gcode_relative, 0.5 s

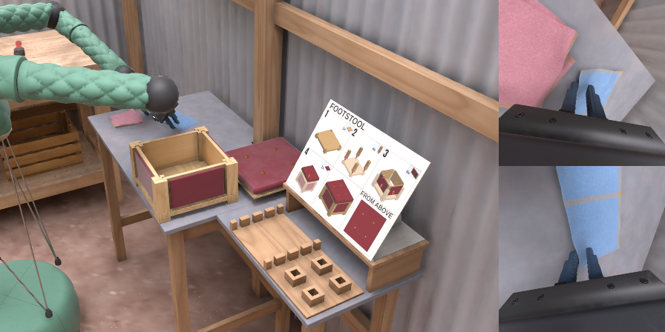R 787 -5 24, 44 13 -89, 83 31 46, 18. L 738 162 25, 44 13 -89, 84 27 46, 18. Base. Camera 43 -1941 1103, 42 74 -53, 87 -49 1

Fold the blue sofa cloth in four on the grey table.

T1 G91 G1 X-8.5 Y-2.3 Z17.6
T2 G91 G1 X-8.2 Y-2.3 Z17.8 A-0.1 B0.1 C0.0 S17.8
